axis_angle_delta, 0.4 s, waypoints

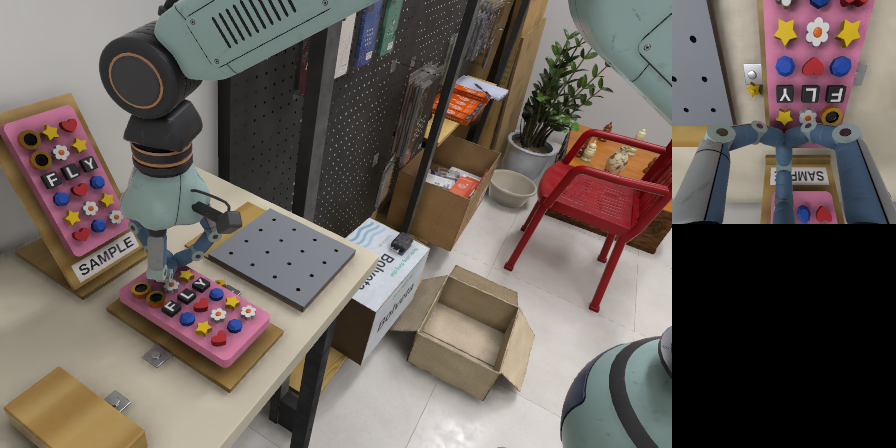R 486 362 39, -1 1 -100, 22 98 1, 1, tips 0 -9 130, 8 4 130, -7 4 130. Base. Camera 71 549 464, 52 -60 -60, -67 -73 15

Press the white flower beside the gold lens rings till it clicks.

position: -2.8 1.5 0.7; rotation: -0.63 0.78 0.01 0.1; gripper: 0.2; thumb: 0.0 -0.2 0.3; index: 0.1 0.1 0.3; middle: -0.2 0.1 0.2
base: 0.0 0.1 0.0
